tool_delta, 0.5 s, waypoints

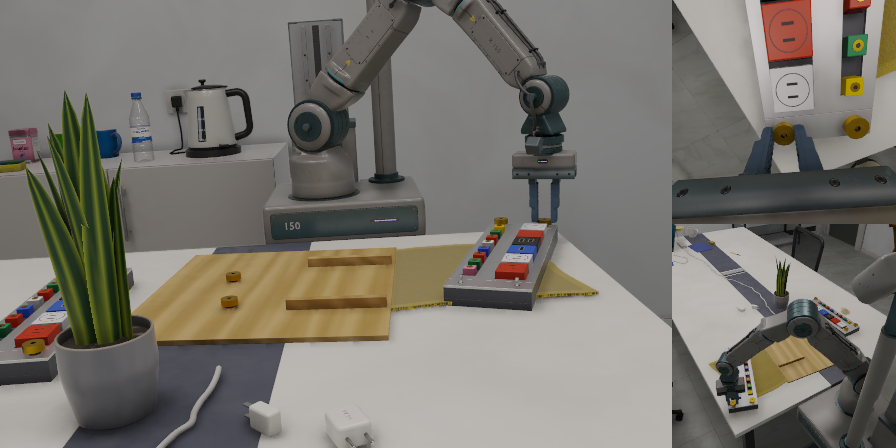R 374 302 1296, 0 100 0, -92 0 39, 23. Base. Camera 355, -2 22 98, 100 7 0

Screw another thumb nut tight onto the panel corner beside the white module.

R500500503500500596515 B500500500
